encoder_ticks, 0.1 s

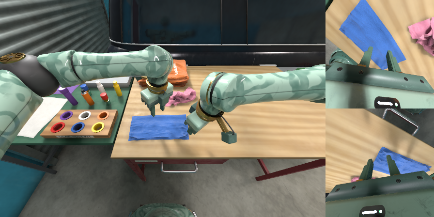R joints 109 39 -95 132 114 -102 88, 413 -121 893, 16 4 -99, -60 80 -7, 38. L joints 107 15 -92 96 127 -110 -24, 494 21 901, 3 3 -100, 64 -77 -1, 39. Torso joints 221. Base. Head 0 49. Camera 197 0 1251, 66 0 -75, 0 -100 0
3284,2495,964,3550,3344,893,3047,38,3262,2219,1002,3137,3487,801,1772,39,221,0,0,2048,2048,2602

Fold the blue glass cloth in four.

3286,2494,956,3537,3342,910,3110,38,3243,2169,1019,3063,3497,778,1680,39,221,0,0,2048,2048,2601
